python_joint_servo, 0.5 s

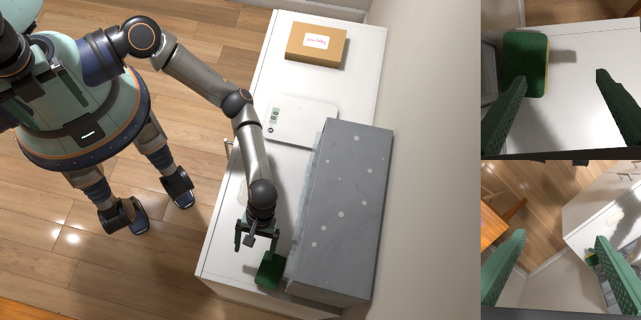R joints 158 -3 -106 54 -22 115 -117, 284 21 1370, 0 0 -100, 0 100 0, 80. L joints 50 33 -37 74 -121 81 -24, 590 230 882, 30 -30 -91, -70 -71 0, 80. Torso joints 361. Camera 759 144 1972, -35 16 -92, 50 86 -4
right.servo_j([2.765, -0.051, -1.854, 0.936, -0.387, 2.014, -2.044])
right.gripper.move(0.080)
left.servo_j([0.866, 0.568, -0.643, 1.292, -2.106, 1.412, -0.419])
left.gripper.move(0.080)
torso.move(0.361)

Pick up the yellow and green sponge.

left.servo_j([0.890, 0.500, -0.671, 1.139, -2.126, 1.334, -0.488])
